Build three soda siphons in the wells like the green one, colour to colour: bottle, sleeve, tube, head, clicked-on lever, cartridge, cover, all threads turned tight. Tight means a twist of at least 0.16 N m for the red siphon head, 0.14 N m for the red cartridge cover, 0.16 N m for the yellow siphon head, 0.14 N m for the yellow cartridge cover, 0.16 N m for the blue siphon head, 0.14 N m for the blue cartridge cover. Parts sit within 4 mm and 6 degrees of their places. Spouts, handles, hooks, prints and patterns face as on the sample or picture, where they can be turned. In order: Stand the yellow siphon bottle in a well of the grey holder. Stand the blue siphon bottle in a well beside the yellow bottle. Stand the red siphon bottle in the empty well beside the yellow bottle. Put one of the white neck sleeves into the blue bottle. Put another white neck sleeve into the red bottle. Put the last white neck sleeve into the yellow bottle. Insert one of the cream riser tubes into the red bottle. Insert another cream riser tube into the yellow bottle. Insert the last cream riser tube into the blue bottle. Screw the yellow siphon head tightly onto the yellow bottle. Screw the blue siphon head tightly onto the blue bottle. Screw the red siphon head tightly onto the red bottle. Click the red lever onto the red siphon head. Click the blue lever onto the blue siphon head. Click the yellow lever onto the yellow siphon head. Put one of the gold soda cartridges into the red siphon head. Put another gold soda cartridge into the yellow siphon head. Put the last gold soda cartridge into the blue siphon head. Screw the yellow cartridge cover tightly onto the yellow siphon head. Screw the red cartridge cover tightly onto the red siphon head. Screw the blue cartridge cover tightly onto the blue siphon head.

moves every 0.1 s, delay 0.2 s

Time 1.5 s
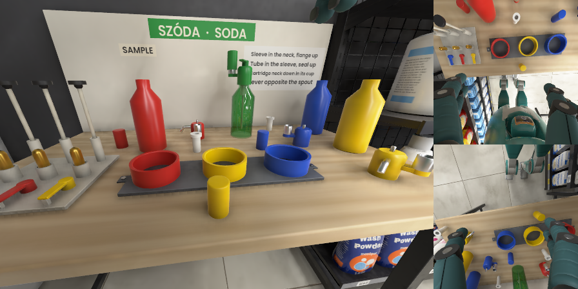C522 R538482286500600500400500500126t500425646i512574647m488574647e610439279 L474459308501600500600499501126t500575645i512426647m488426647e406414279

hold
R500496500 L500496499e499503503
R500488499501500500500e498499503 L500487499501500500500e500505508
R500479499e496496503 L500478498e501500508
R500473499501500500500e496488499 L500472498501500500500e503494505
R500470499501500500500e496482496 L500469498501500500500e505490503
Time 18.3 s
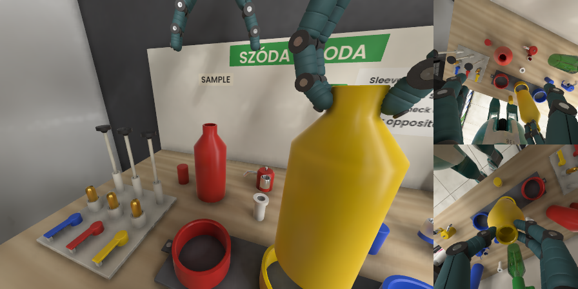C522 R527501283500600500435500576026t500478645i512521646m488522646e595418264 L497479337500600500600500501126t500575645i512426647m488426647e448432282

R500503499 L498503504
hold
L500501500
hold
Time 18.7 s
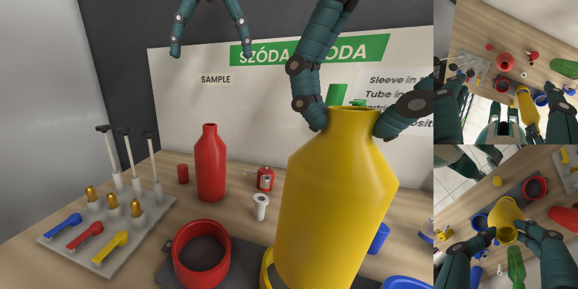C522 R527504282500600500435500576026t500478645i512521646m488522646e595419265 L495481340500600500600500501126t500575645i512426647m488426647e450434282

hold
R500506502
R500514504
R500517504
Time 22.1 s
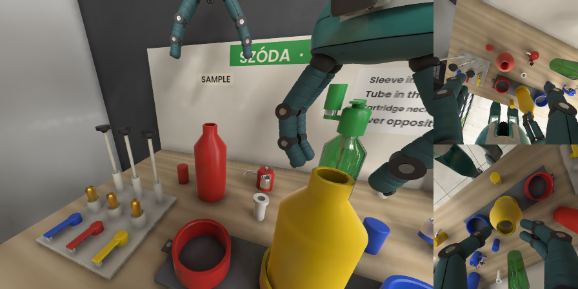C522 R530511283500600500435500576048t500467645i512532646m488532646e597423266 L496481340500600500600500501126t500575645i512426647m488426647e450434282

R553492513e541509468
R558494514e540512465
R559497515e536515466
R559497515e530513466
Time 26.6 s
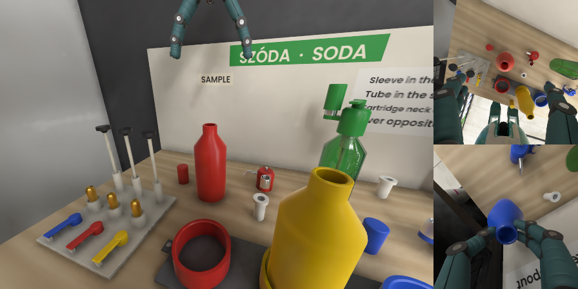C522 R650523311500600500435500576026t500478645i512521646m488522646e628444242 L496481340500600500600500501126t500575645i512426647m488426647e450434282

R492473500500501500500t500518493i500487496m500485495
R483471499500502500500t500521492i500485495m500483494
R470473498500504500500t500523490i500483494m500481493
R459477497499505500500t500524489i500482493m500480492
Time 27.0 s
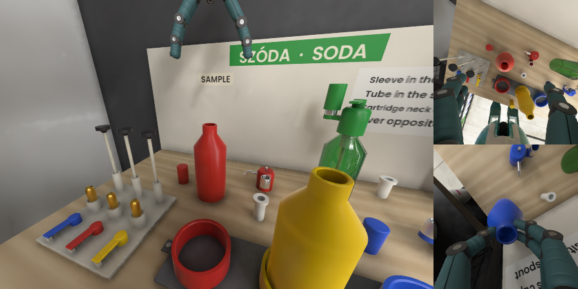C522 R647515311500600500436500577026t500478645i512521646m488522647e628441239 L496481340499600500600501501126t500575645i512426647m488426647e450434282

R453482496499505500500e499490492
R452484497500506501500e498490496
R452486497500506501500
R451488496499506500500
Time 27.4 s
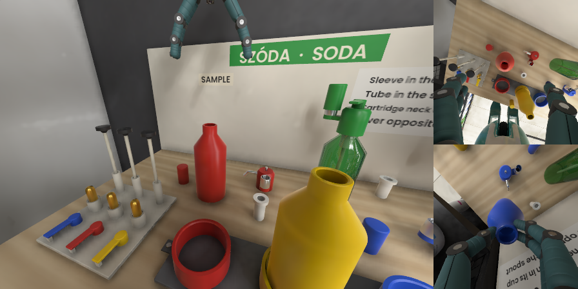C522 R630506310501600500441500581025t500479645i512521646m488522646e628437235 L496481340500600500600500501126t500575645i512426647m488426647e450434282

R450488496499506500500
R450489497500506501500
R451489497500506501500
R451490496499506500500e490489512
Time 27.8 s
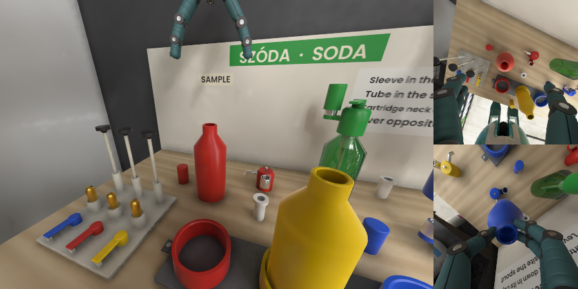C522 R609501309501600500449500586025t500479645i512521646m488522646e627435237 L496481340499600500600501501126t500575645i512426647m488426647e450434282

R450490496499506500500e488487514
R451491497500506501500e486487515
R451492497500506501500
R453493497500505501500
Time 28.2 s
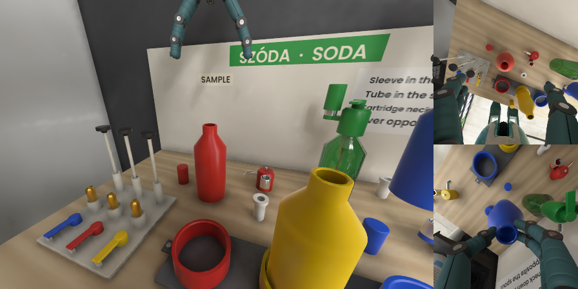C522 R588497307501600500457500590025t500479645i512521646m488522646e622430242 L496481340500600500600500501126t500575645i512426647m488426647e450434282

R461494498500504500500
R470498498500504500500
R483501498
R493501499
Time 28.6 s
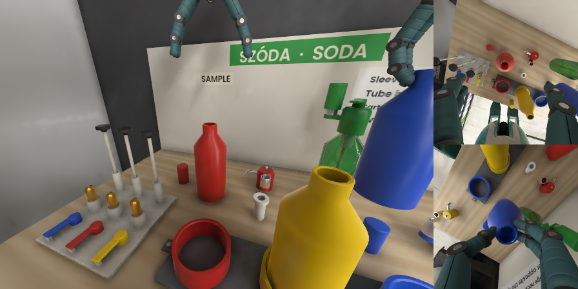C522 R569495307501600500464500593025t500479645i512521646m488522646e616426249 L496480340500600500600500501126t500575645i512426647m488426647e450433282

R499500500
hold
hold
hold
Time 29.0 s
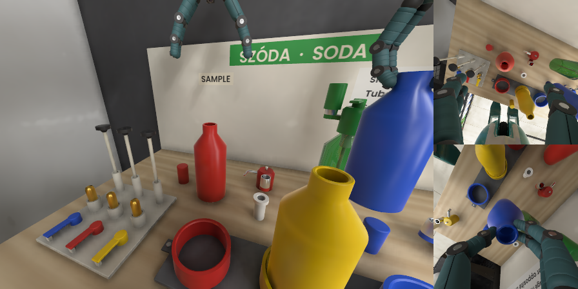C522 R566496306500600501465500594025t500479645i512521646m488522646e615426250 L496481340500600500600500501126t500575645i512426647m488426647e450434283

B500500497
B500500488
B500500476
B501500464
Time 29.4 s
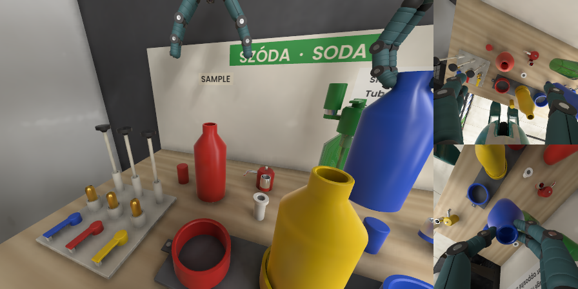C522 R566496306500600501465500594025t500479645i512521646m488522646e615426249 L496481340500600500600500501126t500575645i512426647m488426647e450433283

B501500453
B501500443
B500500435
B500500428
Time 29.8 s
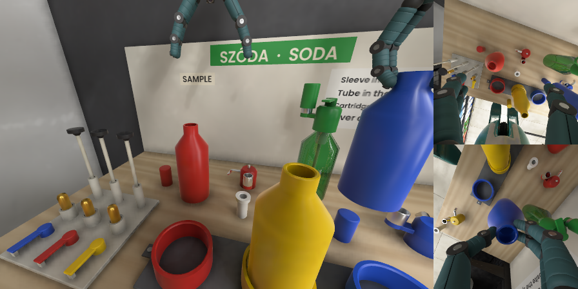C522 R566496306500600501465499594025t500479645i512521646m488522646e616426247 L496481340500600500600500501126t500575645i512426647m488426647e452434284

B501500424
B501500423
B501500423
B501500425
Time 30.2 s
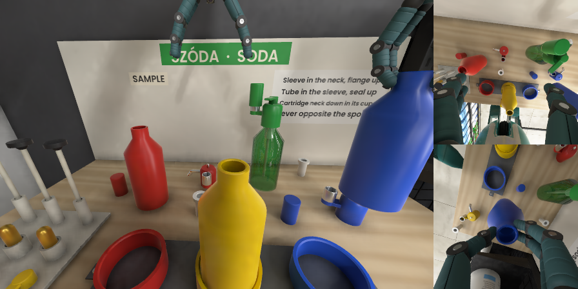C522 R566495306500600501465499594025t500479645i512521646m488522646e616426247 L496480340499600500600501501126t500575645i512426647m488426647e452434284

B501500430
B501500437
B500500446
L499500500 B500500456
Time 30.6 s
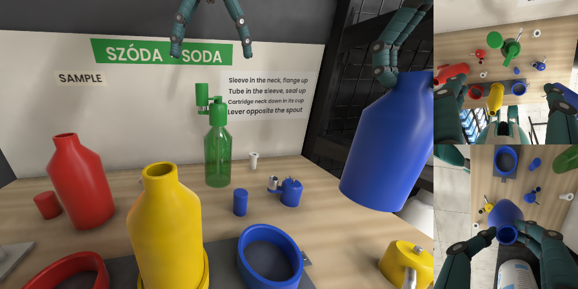C522 R566496306500600501465499594025t500479645i512521646m488522646e615426250 L496481340499600500600501501126t500575645i512426647m488426647e450434283

B500500467
B501500479
hold
hold
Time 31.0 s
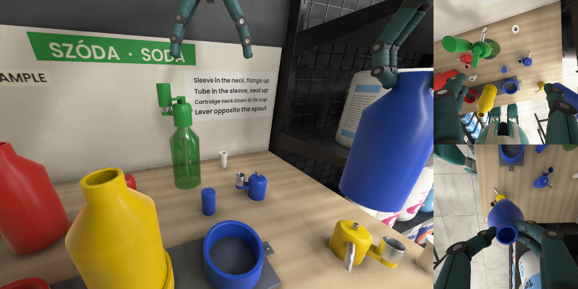C522 R566496306500600501465499594025t500479645i512521646m488522646e615426250 L495480340499600500600501501126t500575645i512426647m488426647e450433283

hold
hold
hold
hold
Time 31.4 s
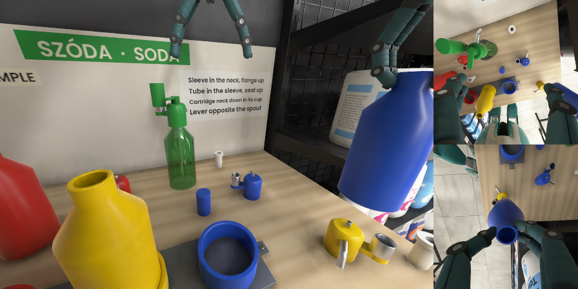C522 R566496306500600501465500594025t500479645i512521646m488522646e615426250 L495481340500600500600500501126t500575645i512426647m488426647e450433283

hold
hold
R491496498t500523490 L491496496
R480494496 L480492493
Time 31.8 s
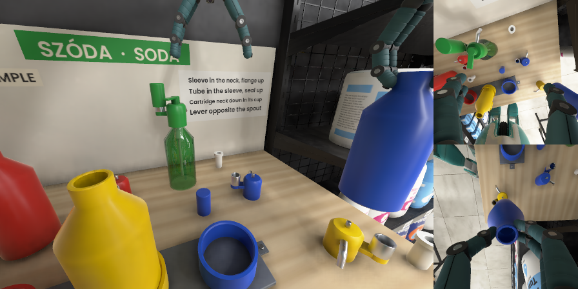C522 R566496306500600501465500594025t500479645i512521646m488522646e615426250 L495481340500600500600500501126t500575645i512426647m488426647e450433282

R466495493 L464492488
R456499491 L451495483
R451502490e473489521 L443498480
R450503490e469488521 L441499479
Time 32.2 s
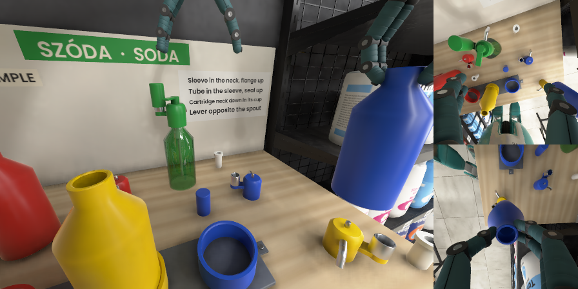C522 R556494304500600501465499594025t500479645i512521646m488522646e609423255 L485478337499600501600501501126t500575645i512426647m488426647e431429281

R450504489e467490521 L442501479
R450505489499501501500e465492521 L445502480
R450506490e463493520 L454505484
R451506491e461495519 L466508488499500500500
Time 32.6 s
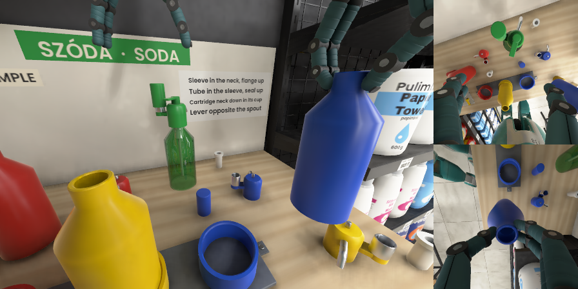C522 R534497300500600501465499594025t500479645i512521646m488522646e595419264 L460478328500600501600500501126t500575645i512426647m488426647e406427272

R451506491500500500500e460496517 L482505494
R454508490e459499516 L494504497
R461508492e465500512 L499501499
R471509494e473502509 L500501500
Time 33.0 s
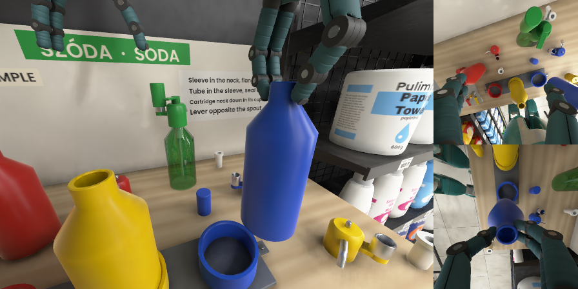C522 R511500295500600500466500594025t500479645i512521646m488522646e577417272 L448480324500600500600500501126t500575645i512426647m488426647e398428268

R484505497
R494502499
hold
hold
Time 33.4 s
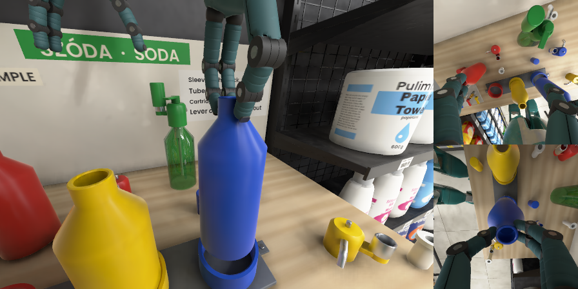C522 R502503294500600500466500594025t500479645i512520646m488522646e570417275 L447480324500600500600500501126t500575645i512426647m488426647e398428268

hold
hold
R501507500501500500500
R501515500502500500500
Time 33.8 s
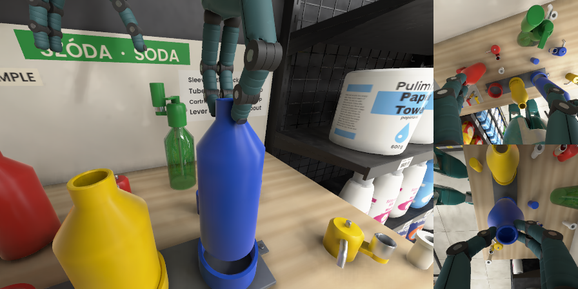C522 R502503294500600500466500594025t500479645i512520646m488522646e570417275 L447480324500600500600500501126t500575645i512426647m488426647e398428268

R501517500
R500515500501500500500
R500514500
R500514500
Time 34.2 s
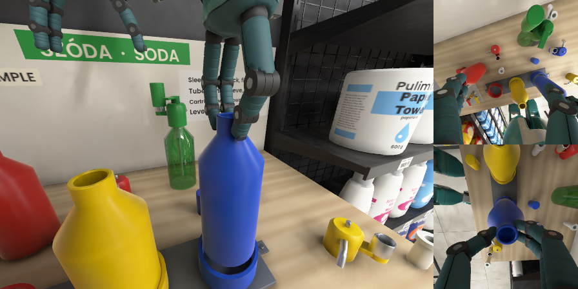C522 R503509294500600502466498594025t500479645i512520646m488522646e569420277 L447480324500600500600500501126t500575645i512426647m488426647e398428268

R500515500
R500515499e495504503
R500512499
R500509499
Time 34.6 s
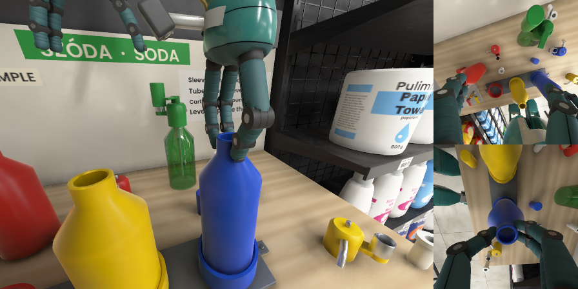C522 R503516294500600502465498594025t500479645i512520646m488522646e567423279 L447480324500600500600500501126t500575645i512426647m488426647e398428268

R500506500
R500502500
hold
hold
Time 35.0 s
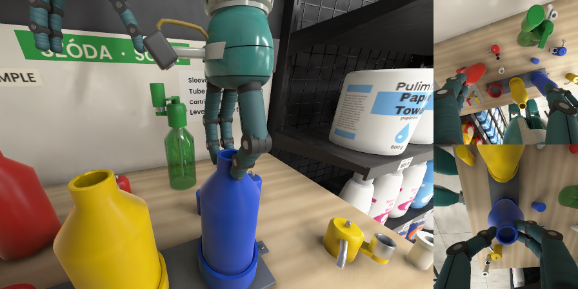C522 R502520294500600502465498594025t500479645i512520646m488522646e566424279 L447480324500600500600500501126t500575645i512426647m488426647e398428268

hold
R500500500t500512496i500491497m500489497
Rt500501500i500499500m500499500
Rt500499500i500501500m500501500
Rt500498500i500503500m500503500
Rt500497500i500504500m500504500
Rt500493500i500509500m500508500
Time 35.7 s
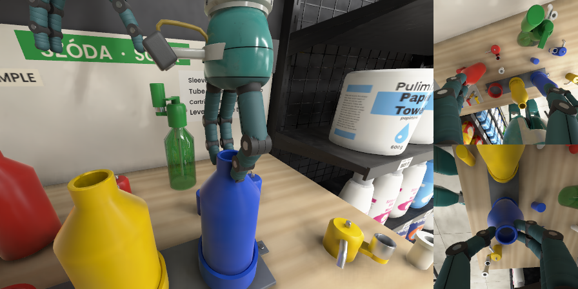C522 R502520294500600502465498594029t500476645i512522646m488523647e566424279 L447480324500600500600500501126t500575645i512426647m488426647e398428268

Rt500491500
Rt500494500i500506500
Ri500503500
Rm500501500
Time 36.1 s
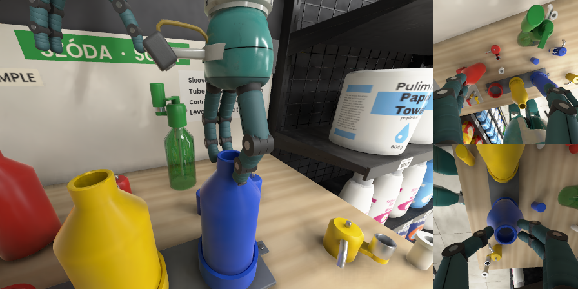C522 R502520294500600502465498594046t500467645i512530646m488531647e566424279 L447480324500600500600500501126t500575645i512426647m488426647e398428268

Ri500501500
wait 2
L493501497t500492500i500508500m500508500
R500498500 L485503493t500488500i500512500m500512500
R500491500 L474510488t500489500i500511500m500511500
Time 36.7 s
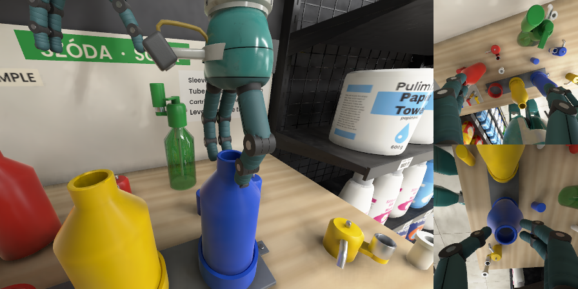C522 R502520294500600502465498594047t500467645i512532646m488531647e566424279 L446481323500600500600500501122t500571646i512431647m488431647e397428267

R500482500 L466517484t500491500i500511500m500511500
R500473500 L459524481t500493500i500511500m500511500
R500465500 L457527480t500494500i500511500m500511500e468510472
R500456500e508480485 L456530479t500494500i500511500m500511500e469509469
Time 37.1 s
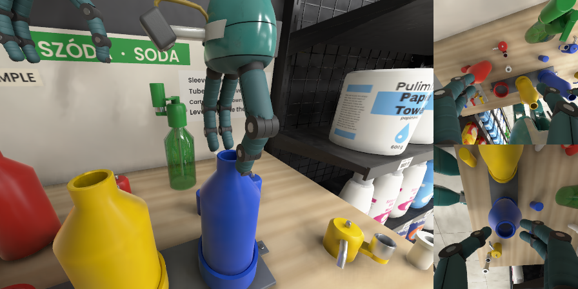C522 R503511294500600502466498594047t500467645i512532646m488531647e568421277 L430489316500600500600500501096t500559646i512445647m488445647e385431259

R500450499e507479484 L457529480t500494500i500511500m500511500
R500448499e507482485 L458530481t500493500i500511500m500511500
R500453499e505485487 L463529483t500492500i500511500m500511500
R500463500e502487489 L472523487t500491500i500505500m500505500
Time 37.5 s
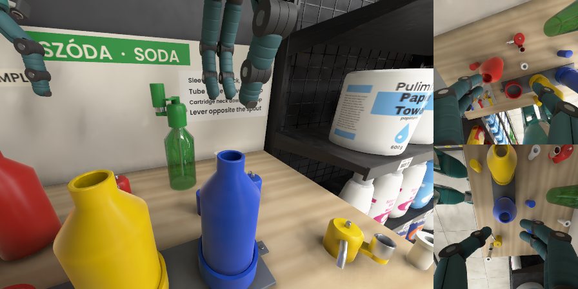C522 R503493294500600502466498594047t500467645i512532646m488531647e572414271 L414500309500600500600500501079t500552646i512456647m488456647e373436246

R500476500e501492493 L481519491t500491500i500505500m500505500
R500486501 L490512496t500491500i500504500m500504500
R500493501 L497504499t500491500
L500502500t500497499i500505499m500505499
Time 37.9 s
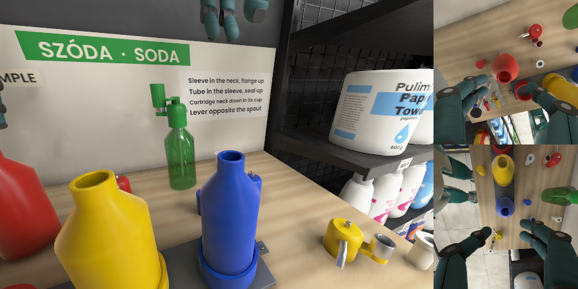C522 R503481294500600502466498594047t500467645i512532646m488531647e572410268 L405509305500600500600500501059t500541646i512464647m488464647e369439240

Lt500485497i500514497m500514497
Lt500495499i500503499m500503499
Lt500500501i500497501m500497501
Lt500505501
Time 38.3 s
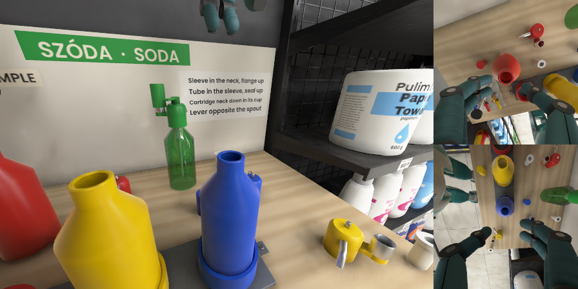C522 R502481294500600502466498594047t500467645i512532646m488531647e572410268 L405509305500600500600500501040t500530644i512473645m488473645e369439240

L501504500
L501512500
L501519500
L501521501500500499500
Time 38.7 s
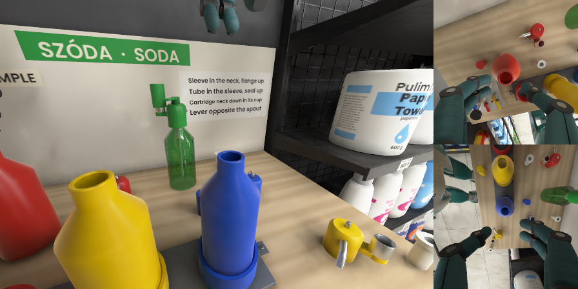C522 R502481294500600502466498594047t500467645i512532646m488531647e572410268 L405511305500600500600500501051t500535645i512467647m488467647e369440240

L500520501
L500517500500500500500t500498500i500502500m500502500
L500511500t500490500i500511500m500511500
L500505500t500488500i500512500m500512500
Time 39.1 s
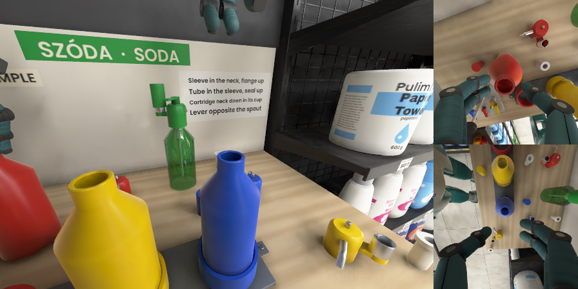C522 R502481294500600502466498594047t500467645i512532646m488531647e572410268 L405520305500600500600500501051t500535645i512467647m488467647e369442242

L500502500t500488500i500512500m500512500
Lt500495499i500504499m500504499
Lt500489496i500509497m500510497
Lt500480492i500516494m500517494
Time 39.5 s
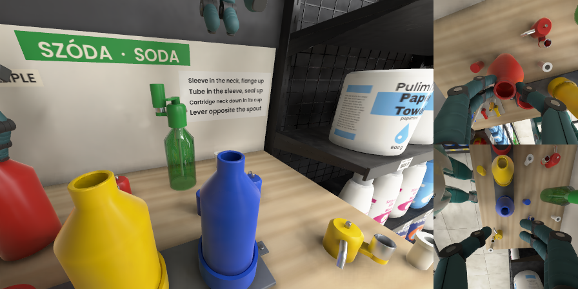C522 R502481294500600502466498594047t500467645i512532646m488531647e572410268 L405521305500600500600500501029t500524646i512477647m488477647e369443243

Lt500476490i500519493m500520493
Lm500519493
Lt500476490i500520493m500520493
hold
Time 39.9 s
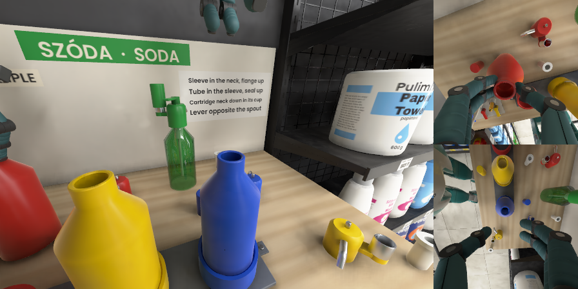C522 R502481294500600502466498594047t500467645i512532646m488531647e572410268 L406521305500600500600500501026t500522645i512479646m488479646e369443243

hold
L500489500
L501478499
L506470492500503500500
R501500499 L513468482500505500500
L521472471500508500500
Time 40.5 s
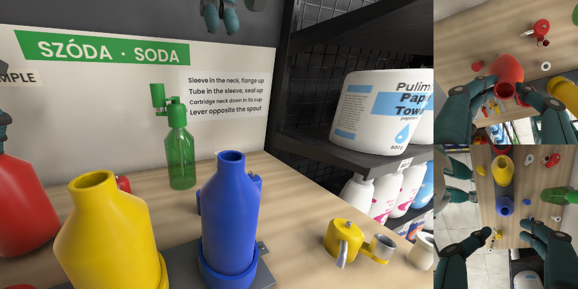C522 R502481294500600502466498594047t500467645i512532646m488531647e572410268 L406516304500600500600500501026t500522645i512479646m488479646e369441240

L527478464500510500500
L530484460500511500500
L530487459499511500500
L531489458499511499500
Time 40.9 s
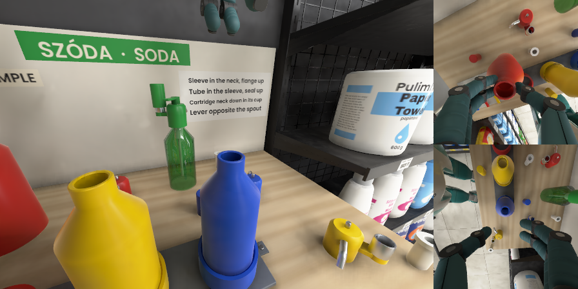C522 R503481294500600502466498594047t500467645i512532646m488531647e573410268 L415505291500600501599500488026t500522645i512479646m488479647e367438234

L530491459499511499500
L526495465499509500500e502492498
L520499474499507500500
L511501486
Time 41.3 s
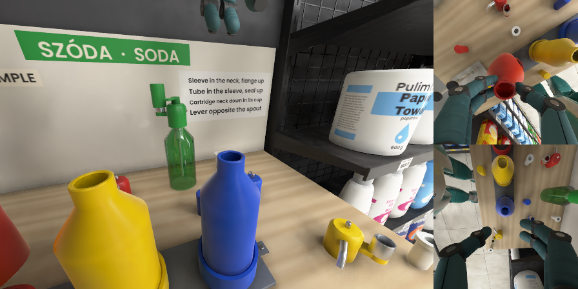C522 R503481294500600502466498594047t500467645i512532646m488531647e572410268 L429501272500600500596500471026t500522645i512479646m488479646e367436231

L504501495500502499500
L501501499
hold
hold
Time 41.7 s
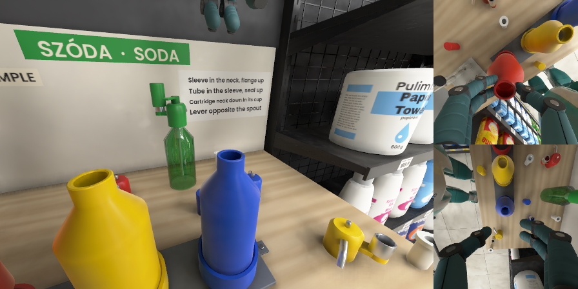C522 R503480294500600502466498594047t500467645i512532646m488531647e573409268 L432502268500600500594500467026t500522645i512479646m488479647e367435232

hold
L500503499
L500508499e501499501
L500511499e504490499
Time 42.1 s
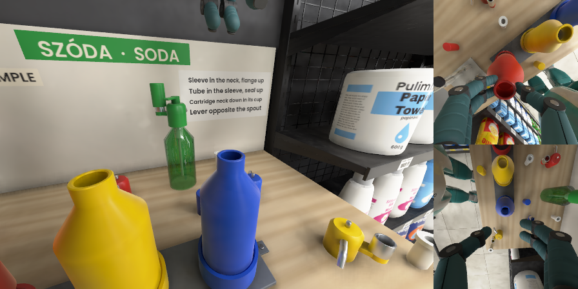C522 R503480294500600502466498594047t500467645i512532646m488531647e573409268 L432502268500600500594500467026t500522645i512479646m488479647e367435232

L501509499e509481499
L501508499e511476498
L500507499500500500500e511477498
L500507499e512478500
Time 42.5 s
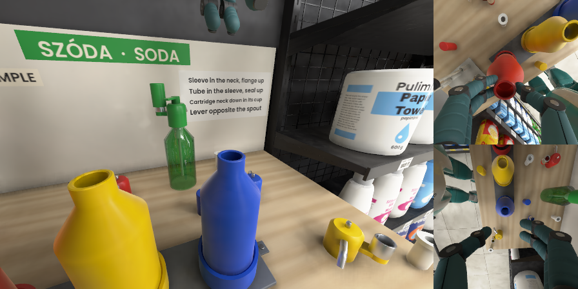C522 R503481294500600502466498594047t500467645i512532646m488531647e573410268 L433507268500600500594500467026t500522645i512479646m488479647e370429232

L500509499e515476502
L500512500e515479505
L499515501e512489509
L499515501e507498510
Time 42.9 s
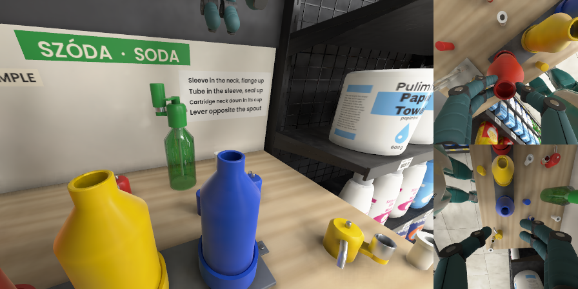C522 R503481294500600502466498594047t500467645i512532646m488531647e573410268 L433511268500600500594500467026t500522645i512479646m488479647e376419233

L500513500e503502509
L500510500
L500506500
L500502500
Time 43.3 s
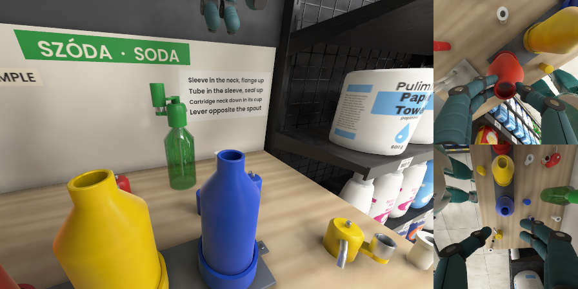C522 R503481294500600502466498594047t500467645i512532646m488531647e573409268 L432518268500600500594500467026t500522645i512479646m488479647e378419237

hold
hold
hold
L501500500t500481492i500515495m500516494
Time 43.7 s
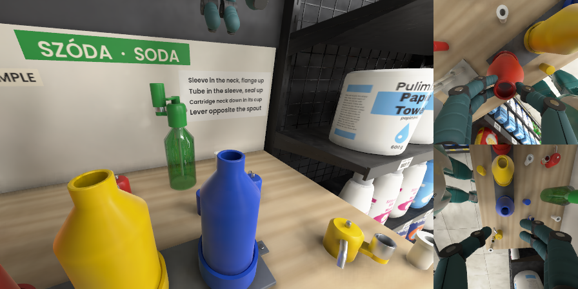C522 R503481294500600502466498594047t500467645i512532646m488531647e573409268 L432519268500600500594500467026t500522645i512479646m488479647e378419237

Lt500492497i500506498m500506498
L500499500499500500500t500501500i500499500m500499500
Lt500502500i500498500m500498500
Lt500503500i500497500m500497500
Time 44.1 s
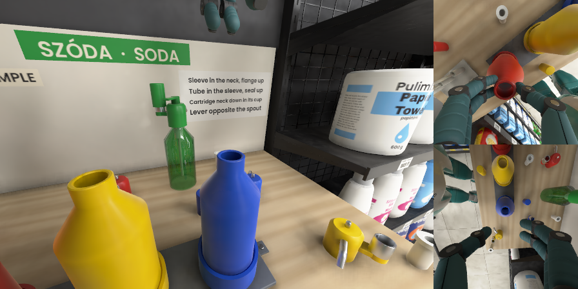C522 R503481294500600502466498594047t500467645i512532646m488531647e572409268 L432519268500600499594500467028t500523645i512478646m488478647e378419238

Lt500503500i500496500m500496500
Lt500508500i500491500m500491500
Lt500508500
Lt500505500m500495500
